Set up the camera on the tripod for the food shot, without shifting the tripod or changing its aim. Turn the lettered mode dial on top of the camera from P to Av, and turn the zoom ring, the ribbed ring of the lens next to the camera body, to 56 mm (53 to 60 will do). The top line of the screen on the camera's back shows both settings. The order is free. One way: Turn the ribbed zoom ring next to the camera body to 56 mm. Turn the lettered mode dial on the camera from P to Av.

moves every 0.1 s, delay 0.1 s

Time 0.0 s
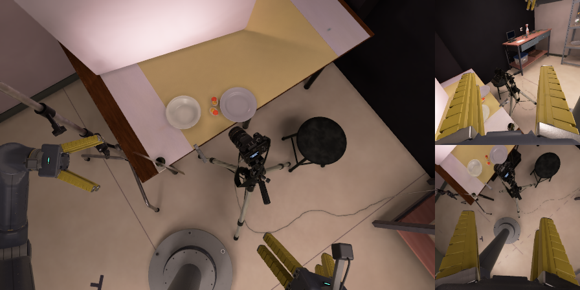C575 R538646233494590543592522467110e617629187 L414682288600507494493513401110e333721221

hold
R501502503 L504502499501500501500
R501506507502499500500 L509505499502500502500
R503513514504497499500 L519511498504501503500
R504519522505496498500 L530517497506501505500
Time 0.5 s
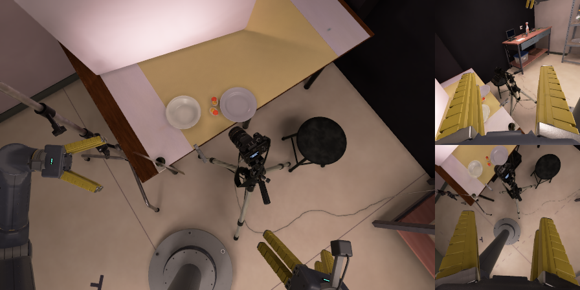C575 R538648236493589544592522468110e617630187 L417684288599509494493515401110e333721221

R506525530507495498500 L539522498508501507500
R507530535509493498500 L545526501509502508500e517506514
R508533538510493497500 L548529504510502509500e520506519
R508534539510493497500 L548530507510502510500e521505521
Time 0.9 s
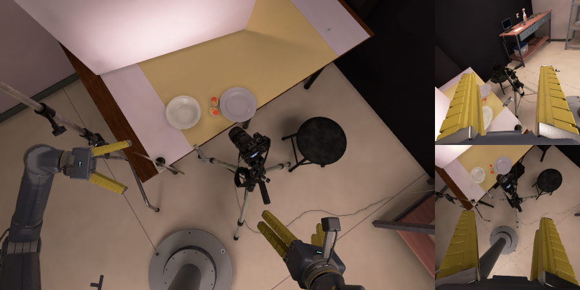C575 R542661251492584554596522480110e619643185 L437695288597521493487528405110e341724227

R507534539510493497500 L546529509510502510500
R508534539510493498500 L545529512511501509500
R508534539511493498500 L544530516511501509500
R508533538511493497500 L543530518510501510500
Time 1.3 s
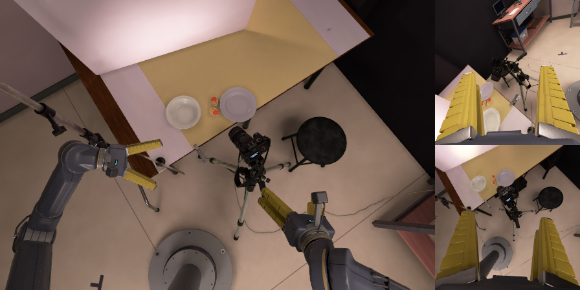C575 R545676267489576564598520493110e619657183 L456707292594535494480540411110e351725236

R508533538511493497500 L543529520510501510500e531500526
R507533539510493497500 L542529521511502510500e533500525
R507534539510493498500 L541529523511502510500e534498524
R507534539510493498500 L541529526511501510500
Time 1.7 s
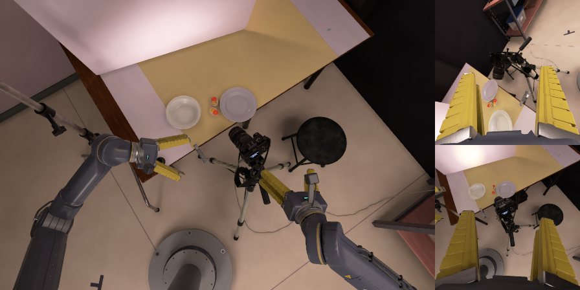C575 R548690284485568572599516506110e617669182 L474720301588548498471550418110e364724247

R508533539511493497500 L541529526511501509500
R508533539511493497500 L540530527510501509500
R507533538510493498500 L539529527510501509500
R507532537510493498500 L538528526510501510500
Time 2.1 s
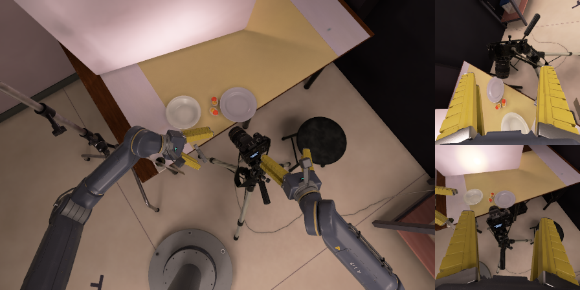C575 R551702298480559578598511517110e614678182 L489731310582557503463557426110e376723254

R506528532509494498500e490518507 L533524523509501509500e537495514
R505522526507496498500 L526520519508500506500e531497509
R503514517505497499500 L517513512505500504500e520498505
R502507509 L508507507
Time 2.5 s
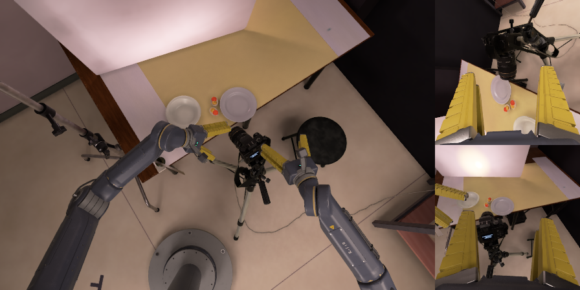C575 R553714311475551583596505526110e609686186 L503740319576565509455561435110e393720261

R501502503 L503503502501499501500
R500500501
L500500500
hold
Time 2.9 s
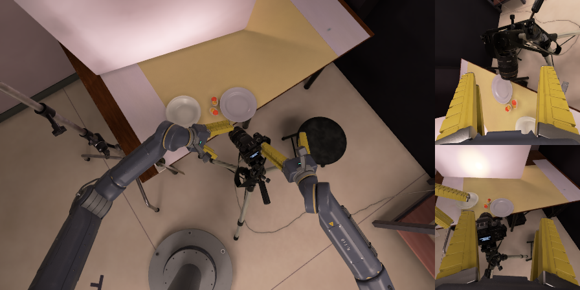C575 R554714312475550583596505527110e608687186 L504741320575566510455561435110e394720261

hold
R500502502 L502502501
R501506506 L506506502500500500492
R502514512500501499500 L512513504
R503521519 L518519506501500500483
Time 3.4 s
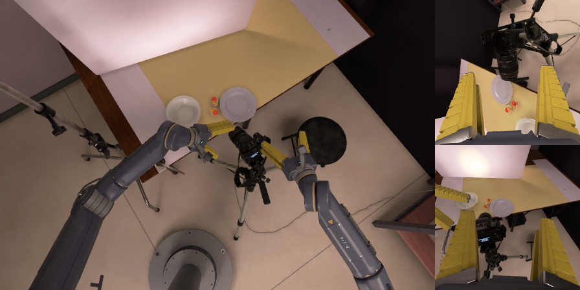C575 R554716314475550583596505526110e608687187 L506743321575566510455561435110e395720261

R503528525501502499500 L524525508
R504533529 L528530509501499499486
R504534528501502499500 L528530509
R504530524 L525526507500499500496
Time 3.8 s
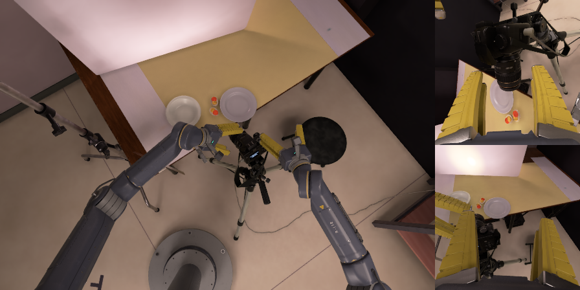C575 R556728325477549584597504525110e602693193 L516754324575565511456562435088e406721260

R502525516501502499500 L521519505
R502520510 L516515502501500500478
R501516504500501500500 L511509501e515501496
R501512500 L507505501501499500483
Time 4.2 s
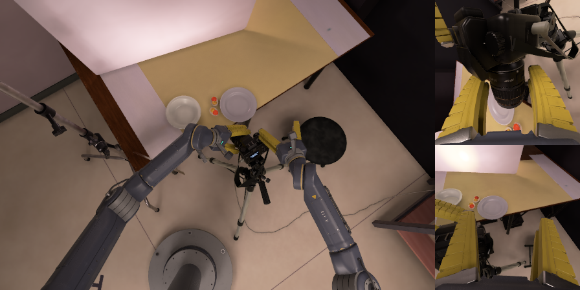C575 R557738331479549585597502523110e595699199 L524762325576565511456562436074e417720259

R502510498 L504503500
R503507498e501500498 L503503500
R503508498 L503503500499500500492
R503508498
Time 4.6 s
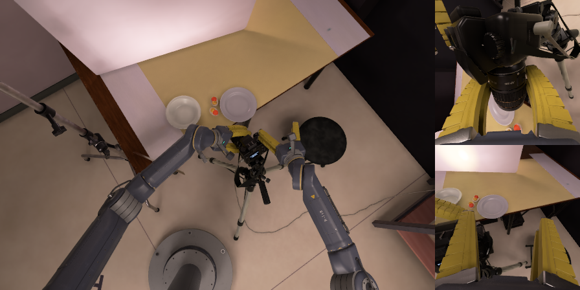C575 R557741331478548585597504523110e594700199 L525762326575565512456563436068e419721258

hold
hold
hold
R502507498 L503502500500499498500
R502507499 L502502500502498496500
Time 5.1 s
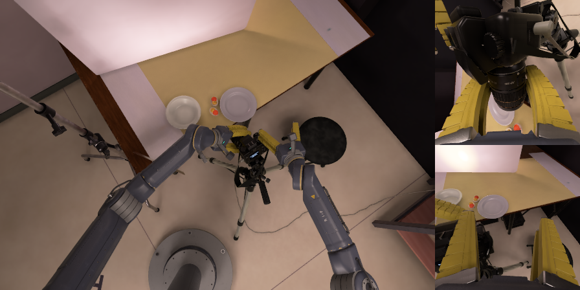C575 R557741331478548585597505522110e594700199 L525762326575565512456563436068e419721259

R500508500 L502501500504496493500
R499509502 L502501500505495490500
R498510503 L502500500507494489500
R498510504 L502500500507494488500
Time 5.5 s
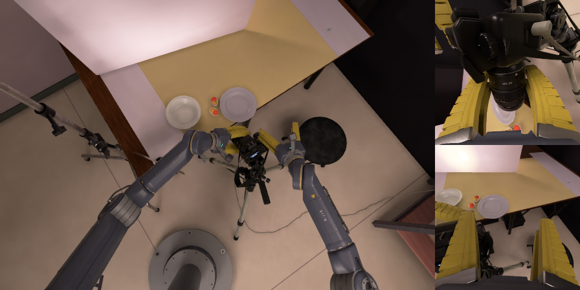C575 R556741331478549585597506522110e594700199 L525762326580557519465570438068e417726253

R498510503 L502500500507494488500
R497510503 L502500500507493488500
R497510503 L502500500508493488500
R496511504 L503499500508493488500
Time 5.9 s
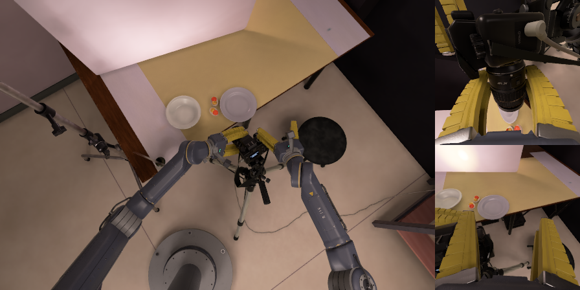C575 R555742333478549584597505522110e593700201 L525762326586539533484581443068e416734243

R496511504 L503499500507494489500
R496511503 L502499500506494490500
L502499500505496492500
R498509500 L502499500503497495504
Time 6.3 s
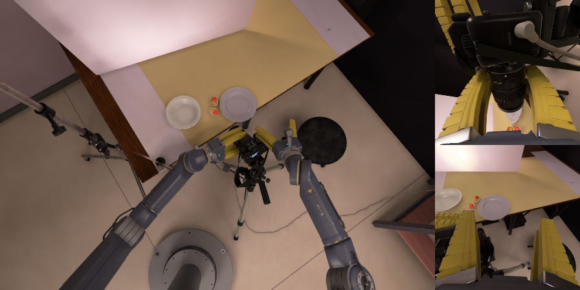C575 R554743334478549584597506523110e591700203 L525762326587519545505588453068e419739233

R498508500
hold
hold
hold
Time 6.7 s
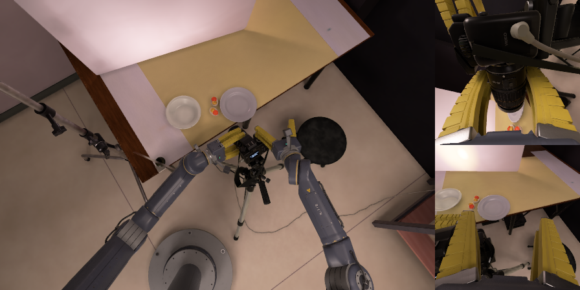C575 R554744335478549584597505523110e591700203 L525762326587516547508589454068e420740232

hold
hold
R499506499 L502500500500500499513
R499504499
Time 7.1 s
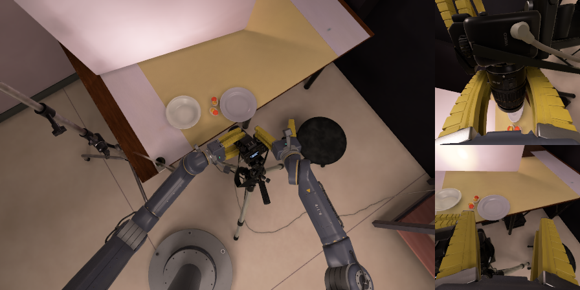C575 R554744335478549584597505523110e591700203 L525762326587516547508589454068e420740232

R499500500
R499495500
R498487499 L500499500
R498480497 L499499499500500500504
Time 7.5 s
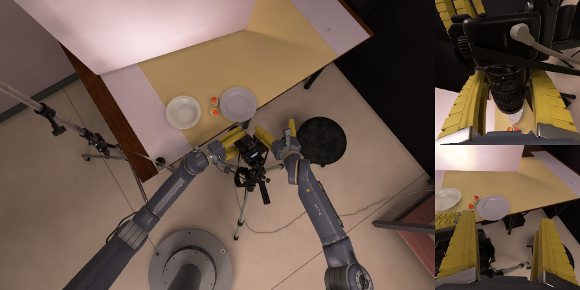C575 R554743335479550584597504522110e591700203 L525762326587515547509588454082e421740232

R498473489500499500500 L496499498
R498468480e520485486 L491498495500500500517
R499464471500498501500 L483496490500500501500e482508490
R498463467500497501500 L474494487499501501512e473510486
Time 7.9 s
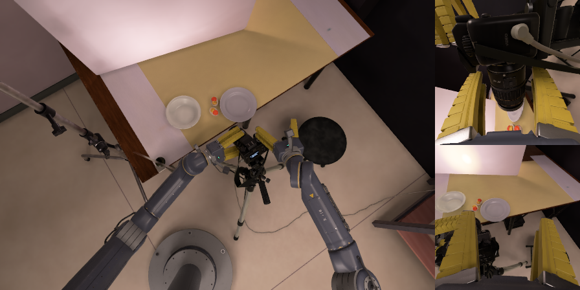C575 R553730329478549584597503523110e598695197 L523761324587516547509589454101e416742229

R499466468 L466490485499501502500e464510486
R498472473499498501500 L462486483498502503503e459508487
R499483483 L462484482497503504500e460505489
R500492492 L465485485497503504500
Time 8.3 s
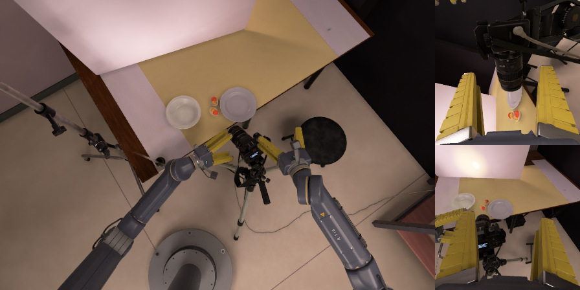C575 R552717316475549583597504526110e606689189 L508756318587520545504588452110e400745224

R500497497500499500500 L474489490498502503500
R500499499 L484493493
hold
L498499500500501500500
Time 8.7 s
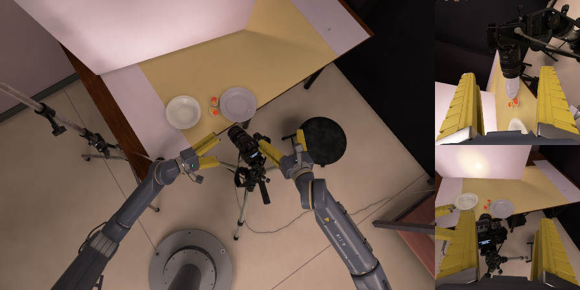C575 R552716315475549583596505527110e607689189 L499752314587525543500586450110e393745222

hold
L500500500
hold
hold
